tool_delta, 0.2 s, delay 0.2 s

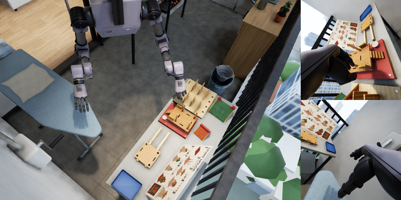R -355 1121 633, 0 91 -41, 32 -39 -86, 96, tips 15 -12 123, 26 105 124, 5 106 125, -16 106 122, -40 102 103. L 297 1221 788, 33 93 -16, 13 12 98, 19, tips 15 -30 124, 22 -64 125, 5 -64 125, -11 -40 66, -27 -38 59. Base. Camera 1381, 5 85 52, 100 -6 0

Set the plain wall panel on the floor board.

R500500500500500500500t500500500i500500500m500500500r500500500l500500500 L477555499485513447501t500500500i500499500r500500500l500500500 B500500500
